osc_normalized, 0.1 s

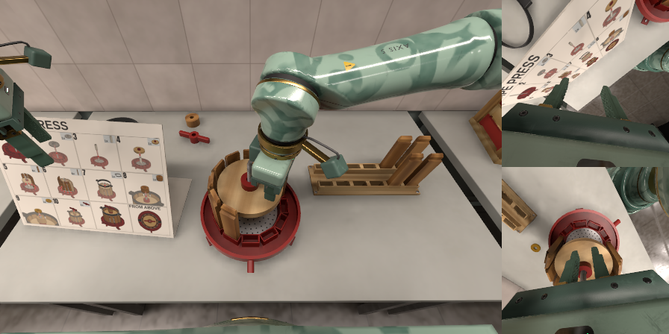R 352 -47 1071, 0 1 -100, -91 42 0, 24. L 403 373 1139, 0 -1 -100, -85 -52 1, 61. Base. Head -1 52. Camera 120 -1 1435, 62 -1 -79, -1 -100 0

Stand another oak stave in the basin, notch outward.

[0.058, -0.161, -0.011, -0.004, 0.001, 0.049, 0.57, 0.000, 0.000, 0.000, 0.000, 0.000, 0.000, -0.10, 0.000, 0.000, 0.000, 0.000, 0.000]
